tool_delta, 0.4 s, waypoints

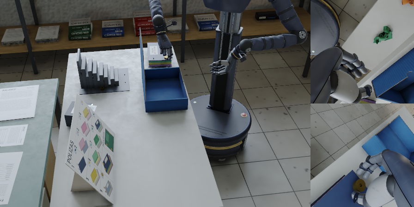R 54 1179 1958, -1 100 1, 39 1 -92, 34, tips 15 23 124, 24 71 126, 6 71 125, -10 41 64, -22 40 58. L 303 1130 1736, -97 21 9, -21 -98 2, 24, tips 15 -28 124, 21 -66 125, 4 -66 125, -12 -67 122, -28 -69 109. Base. Camera 2046, -1 62 78, 100 2 0

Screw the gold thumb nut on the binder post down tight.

R497498499500500411499t500500500i500499500r500500502l500500501 L500500502500500500501t500500500i500500500m500500500r500500500l500500500 B500500500
